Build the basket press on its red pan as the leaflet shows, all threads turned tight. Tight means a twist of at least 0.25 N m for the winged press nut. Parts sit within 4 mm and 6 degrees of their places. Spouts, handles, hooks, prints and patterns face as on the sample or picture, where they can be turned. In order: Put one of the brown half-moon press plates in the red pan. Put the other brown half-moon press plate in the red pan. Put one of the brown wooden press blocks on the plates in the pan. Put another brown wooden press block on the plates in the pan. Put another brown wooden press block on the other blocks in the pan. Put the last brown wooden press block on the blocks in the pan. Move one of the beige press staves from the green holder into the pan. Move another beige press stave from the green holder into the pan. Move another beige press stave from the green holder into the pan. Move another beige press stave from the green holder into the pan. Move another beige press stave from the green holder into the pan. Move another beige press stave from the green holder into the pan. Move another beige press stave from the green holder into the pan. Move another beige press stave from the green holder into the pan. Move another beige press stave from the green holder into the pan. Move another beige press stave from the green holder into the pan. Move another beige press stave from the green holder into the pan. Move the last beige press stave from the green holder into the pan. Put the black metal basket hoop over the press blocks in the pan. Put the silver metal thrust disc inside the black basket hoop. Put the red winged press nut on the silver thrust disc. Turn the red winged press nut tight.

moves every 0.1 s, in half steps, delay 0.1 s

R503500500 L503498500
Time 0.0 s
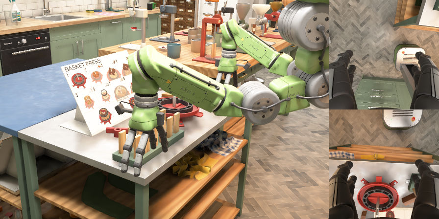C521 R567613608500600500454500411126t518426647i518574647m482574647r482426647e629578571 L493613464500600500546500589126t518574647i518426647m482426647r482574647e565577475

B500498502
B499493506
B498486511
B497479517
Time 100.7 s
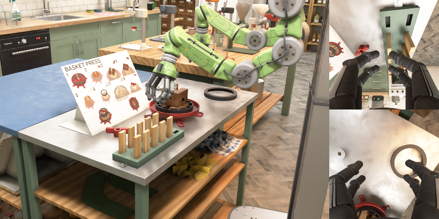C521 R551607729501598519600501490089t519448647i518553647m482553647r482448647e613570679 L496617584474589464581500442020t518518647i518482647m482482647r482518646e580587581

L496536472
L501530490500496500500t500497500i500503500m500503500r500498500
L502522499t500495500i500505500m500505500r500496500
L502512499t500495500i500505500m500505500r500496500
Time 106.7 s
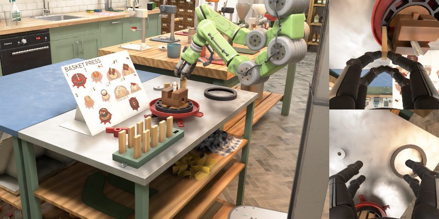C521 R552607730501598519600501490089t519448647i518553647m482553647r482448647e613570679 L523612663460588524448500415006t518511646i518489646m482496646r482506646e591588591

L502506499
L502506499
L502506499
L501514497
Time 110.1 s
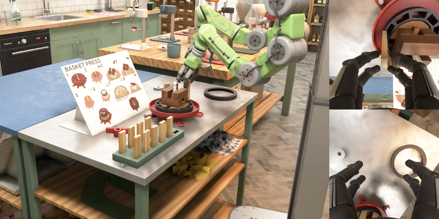C521 R552607730501598519600501490089t519448647i518553647m482553647r482448647e613570679 L527619662466592519448499414019t518517646i518483646m482483646r482517646e592588591

L503494498
L504484495503500505500
L504476495507502507500
L504476495507502507500
L504480495
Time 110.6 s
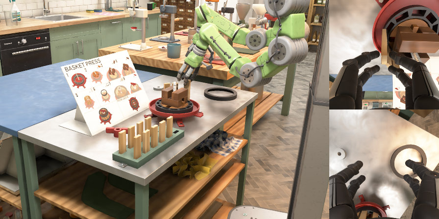C521 R552607730501598519600501490089t519448647i518553647m482553647r482448647e613570679 L528615662463590523448500415019t518517646i518483646m482483646r482518646e593589589

L502490496502500503500
L502498499
hold
Lt500496500i500504500m500505500r500496500
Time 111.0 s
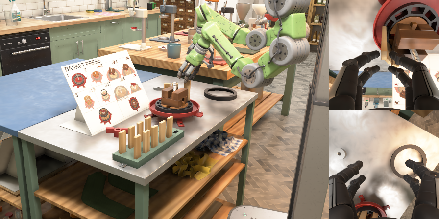C521 R552607730501598519600501490089t519448647i518553647m482553647r482448647e613570679 L528613661461589524447500415019t518517646i518483646m482483646r482518646e594589589

hold
Lt500496500r500496500
Lt500496500i500504500m500505500r500495500
Lt500496500i500504500m500505500
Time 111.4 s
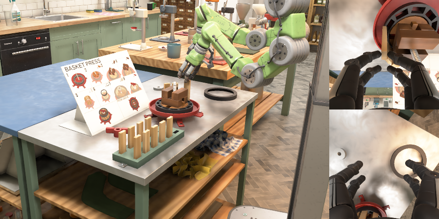C521 R552607730501598519600501490089t519448647i518553647m482553647r482448647e613570679 L528613661461589524447500415011t518513646i518486646m482488646r482514646e594589589

Lt500501500i500499500m500505500r500495500
Li500499500m500505500r500495500
Lm500505500r500495500
Lr500495500
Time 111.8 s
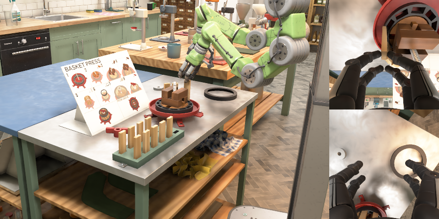C521 R552607730501598519600501490089t519448647i518553647m482553647r482448647e613570679 L528613661461589524447500415012t518513646i518486647m482492647r482509647e594589589

Lt500494498i500509497m500508496r500492496
Lt500498500i500502500m500502499r500497499
Lt500501500m500502499
Lt500495498i500509496m500511495r500489495
Lt500488494i500519491m500520489r500480489
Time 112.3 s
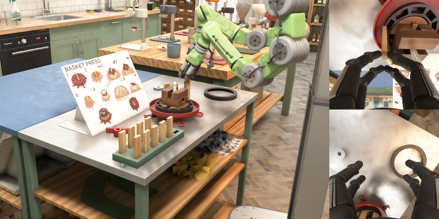C521 R552607730501598519600501490089t519448647i518553647m482553647r482448647e613570679 L528613661461589524447500415010t518513646i518488646m482494647r482507647e594589589

Lt500483492i500523488m500526485r500475485
Lm500525486r500475486
Lt500485493
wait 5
L497492499
L493486500
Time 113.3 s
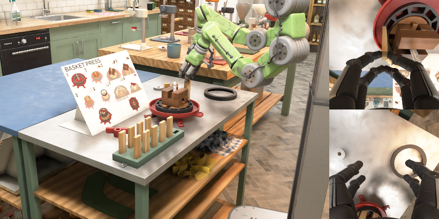C521 R552607730501598519600501490089t519448647i518553647m482553647r482448647e613570679 L528613661461589524447500415007t518512645i518489645m482495646r482505646e593588589

L483488503
L478496507500502500500
L482498505
L491498501
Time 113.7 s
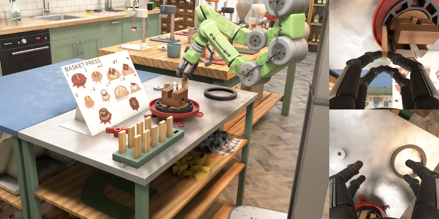C521 R552607730501598519600501490089t519448647i518553647m482553647r482448647e613570679 L525612663461589524447500415007t518512645i518489645m482495646r482505646e591588591

hold
hold
hold
L501500497
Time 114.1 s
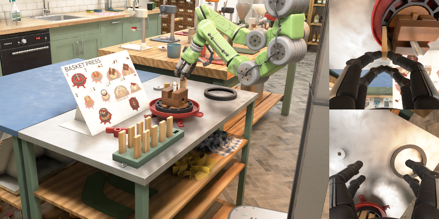C521 R552607730501598519600501490089t519448647i518553647m482553647r482448647e613570679 L523612663461589524447500415007t518512645i518489645m482495646r482505646e590587592

hold
L502504499
L503508501499500503500
L504508500
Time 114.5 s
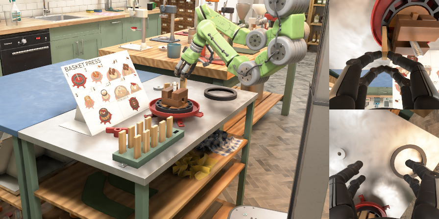C521 R552607730501598519600501490089t519448647i518553647m482553647r482448647e613570679 L523612663461589524447500415007t518512645i518489645m482495646r482505646e590587592

L503508498
L501514497
L501522497
L501524497
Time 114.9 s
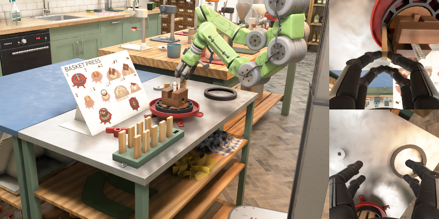C521 R552607730501598519600501490089t519448647i518553647m482553647r482448647e613570679 L523615663460589524447499415007t518512645i518489645m482495646r482505646e591589591

L502520499
L502512499
hold
hold
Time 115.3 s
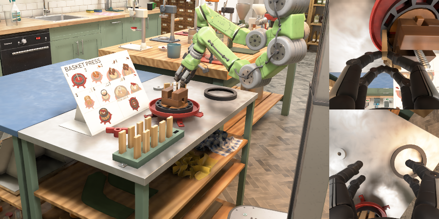C521 R552607730501598519600501490089t519448647i518553647m482553647r482448647e613570679 L523619663460589524447499415007t518512645i518489645m482495646r482505646e592590590

Lt500489495i500516493m500519490r500481491
L502500499t500496498i500506498m500507497r500493497
Lt500501500i500499500m500499500r500501500
L503498498t500501500i500499500m500499500
L502482496t500502500i500498500m500498500r500501500
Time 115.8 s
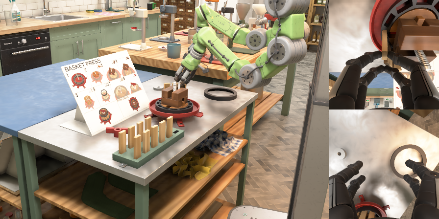C521 R552607730501598519600501490089t519448647i518553647m482553647r482448647e613570679 L523619663460589524447499415010t518513646i518488646m482494647r482507647e592590590

L503466493500502500500t500502500i500498500r500502500
L505458478500510500500t500505500i500495500m500494500r500506500
L506462461500520500500m500490500r500509500
L504470443500528500500t500502501r500508500
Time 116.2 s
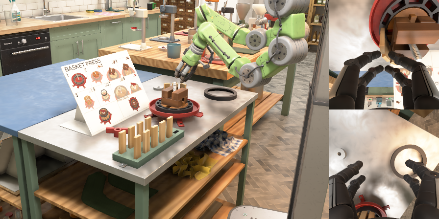C521 R552607730501598519600501490089t519448647i518553647m482553647r482448647e613570679 L524612659462589527440499420019t518518646i518484646m482489647r482512647e592589588

L502480432499534498500r500506500
L498490430499538498500m500497500
L494496430500538500500
L491500433500536500500
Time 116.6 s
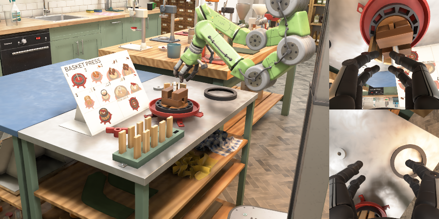C521 R552607729501598519600501490089t519448647i518553647m482553647r482448647e613570679 L524609645471589536421499439020t518518647i518482646m482483647r482518647e596589580

L486504433499536498500
L483506432499538498500
L483510432499538498500
L482512434498536501500
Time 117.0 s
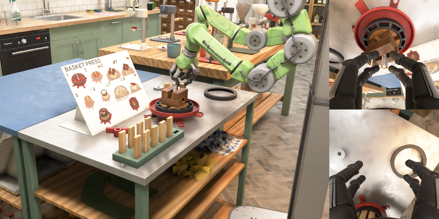C521 R552607730501598519600501490089t519448647i518553647m482553647r482448647e613570679 L521611631483589542407500463020t518518647i518482646m482482647r482518647e595588576

L482512434498536501500
L482514431498538501500
L482512431498538501500
L482514431497538499500
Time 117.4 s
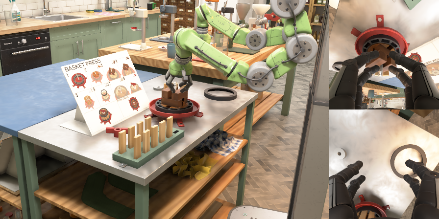C521 R552607729501598519600501490089t519448647i518553647m482553647r482448647e613570679 L517613618493589545401500486020t518518647i518482646m482482647r482518647e592586575

L483514428497538499500
L482514426500538500500
L485516427501538502500
L488514425499538503500
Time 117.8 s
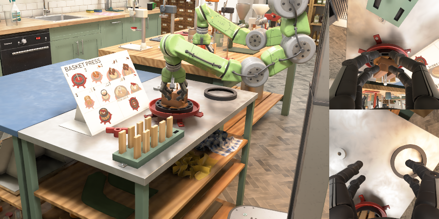C521 R551607729501598519600501490089t519448647i518553647m482553647r482448647e613570679 L514616603507589545401500514020t518518647i518482646m482482647r482518647e585581572

L490514424498538501500
L493510422498538501500
L499510423500536500500
L504514436500530500500
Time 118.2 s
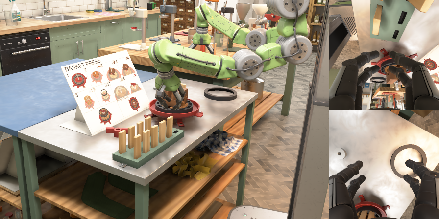C521 R551607729501598519600501490089t519448647i518553647m482553647r482448647e613570679 L512620584520589541410500543020t518518647i518482646m482482647r482518647e576571567

L508518452498524501500
L506524472498514501500
L502526489t500497500i500502501m500503500r500497500
L502520499t500495500i500504501m500505500r500495500
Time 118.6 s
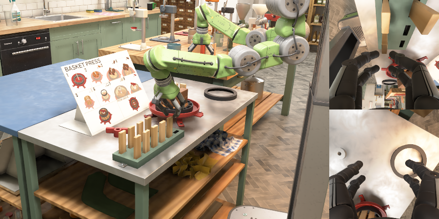C521 R551607729501598519600501490089t519448647i518553647m482553647r482448647e613570679 L513624577524589539415500553020t518518647i518482646m482482647r482518647e574569566

L503512501t500495500i500504500m500505500r500495500
Lt500495500i500506500m500506500r500495500
Lt500495500i500506500m500506500r500495500
Lt500499500i500501500m500506500r500495500
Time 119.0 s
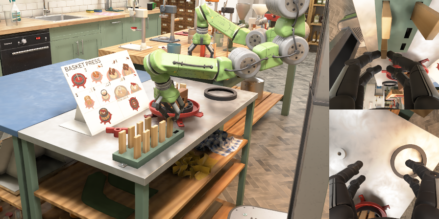C521 R551607729501598519600501490089t519448647i518553647m482553647r482448647e613570679 L513626577524589539415500553010t518512647i518486647m482489647r482512647e574572566

Lm500506500r500495500
Lt500500499m500505500r500495500
Lt500496498i500506498m500504498r500496498
Lt500489496i500516494m500512494r500488494
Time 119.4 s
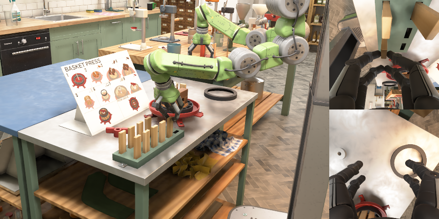C521 R551607729501598519600501490089t519448647i518553647m482553647r482448647e613570679 L513627577524589539415500553010t518512647i518486647m482494647r482508647e574572566

Lt500483493i500524489m500520488r500480489
Lt500482491i500526487m500523486r500478487
Lm500522487
hold
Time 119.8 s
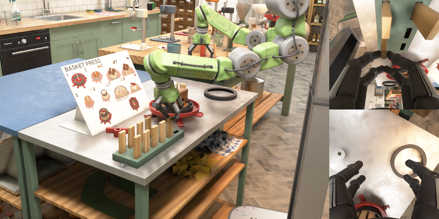C521 R551607729501598519600501490089t519448647i518553647m482553647r482448647e613570679 L513626577524589539415500553006t518510646i518488647m482496646r482506645e574572566

L503498501t500483492i500526487
hold
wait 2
L503484501
L503470501
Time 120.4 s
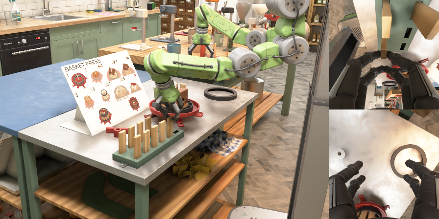C521 R551607729501598519600501490089t519448647i518553647m482553647r482448647e613570679 L513626577524589539415500553006t518510646i518488647m482496646r482506645e574572566

L501464502
L501466509500498500500
Re498502501 L495472527500492500500e500482507
L492480550500484500500e506498513
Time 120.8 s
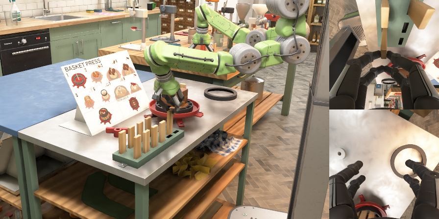C521 R551607729501598519600501490089t519448647i518553647m482553647r482448647e613570679 L513619579523589539414500552006t518510646i518488647m482496646r482506645e574568566

L498484575501476502500
L513486591501470502500
L531480598500466500500
L545476597500466500500
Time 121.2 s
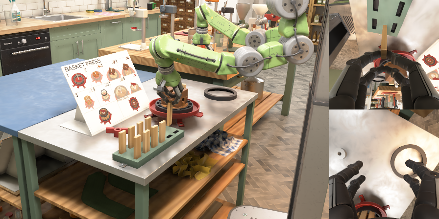C521 R551607729501598519600501490089t519448647i518553647m482553647r482448647e613570679 L514615599514590542405499532006t518510646i518488647m482496646r482506645e581574571

L551474596502466499500
L553476595502466499500
L553480595501466497500
L554484596501466497500
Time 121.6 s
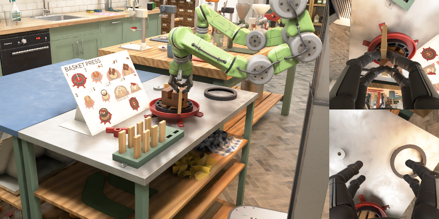C521 R552607729501598519600501490089t519448647i518553647m482553647r482448647e613570679 L524610620503590544400500507006t518510646i518488647m482496646r482506645e593581574

L551488596503466498500
L549488597503464498500
L543492598502464499500
L533496597502464499500
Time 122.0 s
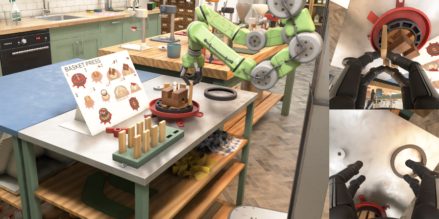C521 R551607730501598519600501490089t519448647i518553647m482553647r482448647e613570679 L533608638493590544401500484006t518510646i518488647m482496646r482506645e598585576

L512504587503464501500
L489512573503464501500
L474516552501470502500
L470514531501480502500
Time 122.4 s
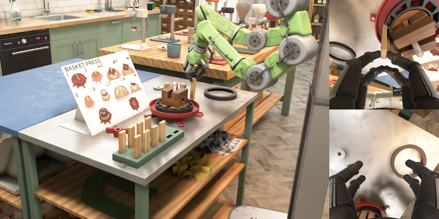C521 R551607730501598519600501490089t519448647i518553647m482553647r482448647e613570679 L533610657481589541409500457006t518510646i518488647m482496646r482506645e595588582

L481508512500490500500
L493500500
hold
hold
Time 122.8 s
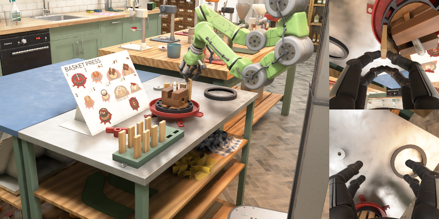C521 R552607730501598519600501490089t519448647i518553647m482553647r482448647e613570679 L531611659479589540411500454006t518510646i518488647m482496646r482506645e593588584

hold
hold
L501502497
hold
L501500497
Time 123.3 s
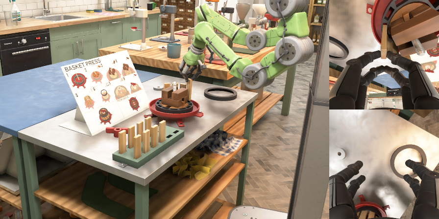C521 R551607730501598519600501490089t519448647i518553647m482553647r482448647e613570679 L531612659479589540411500454006t518510646i518488647m482496646r482506645e593588584

hold
hold
L500502496502496499500
L498508497
L500510496501498497500
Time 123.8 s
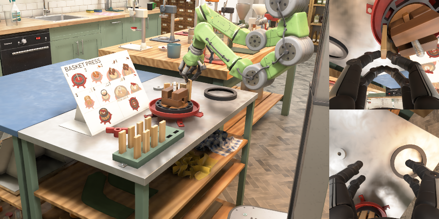C521 R552607730501598519600501490089t519448647i518553647m482553647r482448647e613570679 L530612658479589540412501452006t518510646i518488647m482496646r482506645e593588584

L501508497
L502514499
L502522499
L502524499
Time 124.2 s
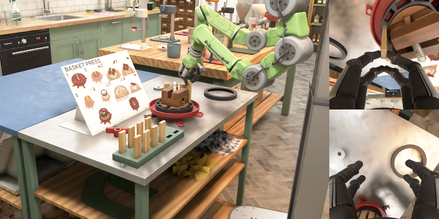C521 R551607730501598519600501490089t519448647i518553647m482553647r482448647e613570679 L530616658480589540412502452006t518510646i518488647m482496646r482506645e594589583

L501520497
hold
L503502498
hold
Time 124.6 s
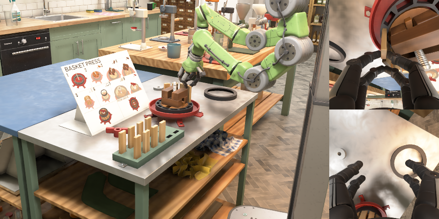C521 R552607730501598519600501490089t519448647i518553647m482553647r482448647e613570679 L530619658480589540412502452006t518510646i518488647m482496646r482506645e595590583

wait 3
L502500499t500491496i500514494m500511494r500489494
Lt499500500i500501500m500501500r500499500
L502500499t500501500i500499500m500499500r500501500
L502498499t500501500i500499500m500499500r500501500
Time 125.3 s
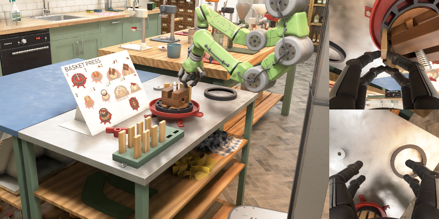C521 R552607730501598519600501490089t519448647i518553647m482553647r482448647e613570679 L530619658480589540412502452009t518511647i518486647m482494646r482507646e595590583

L501482497t500502499i500498499m500498499r500502499
L500464493t500502500i500498500m500498500r500502500
L494458475500508500500t500507499i500494499m500490500r500508500
L487460454500516500500t500505500i500496500m500490501r500508501
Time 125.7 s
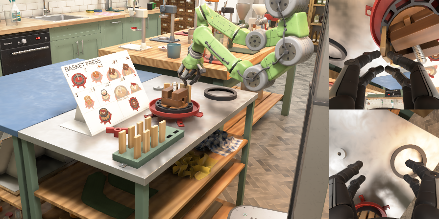C521 R551607730501598519600501490089t519448647i518553647m482553647r482448647e613570679 L530614657480589540412502453013t518513647i518484647m482492646r482509645e594589583

L475470426500524500500i500498500r500507501
L465480406501530502500
L458492399500534500500i500501500m500498500r500502500
L455498398498536501500
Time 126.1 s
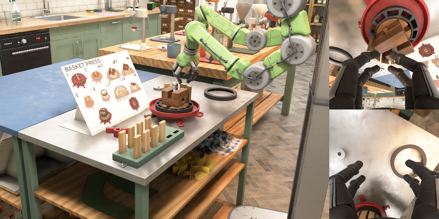C521 R552607730501598519600501490089t519448647i518553647m482553647r482448647e613570679 L523609638489589544404502473021t518518646i518481647m482483647r482517646e591586579

L452502398498536501500r500501500
L450506399498536501500
L451510401498536501500
L451512401498536501500
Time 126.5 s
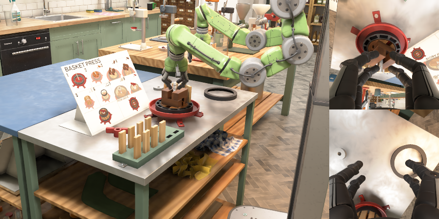C521 R551607730501598519600501490089t519448647i518553647m482553647r482448647e613570679 L512610617501589546400501500021t518518646i518482647m482482646r482518646e583581575

L451510401498536501500
L451512401499536503500
L453514402499536503500
L453516402499536503500
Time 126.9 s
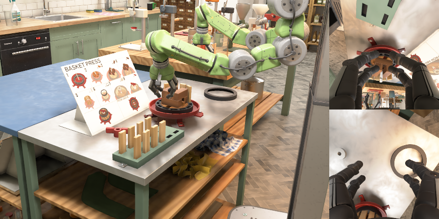C521 R551607729501598519600501490089t519448647i518553647m482553647r482448647e613570679 L502613595513589544404501526021t518518646i518482647m482482646r482518646e570572570

L454520404498536501500
L457526409498534501500
L465532425499528503500
L475536445499520503500
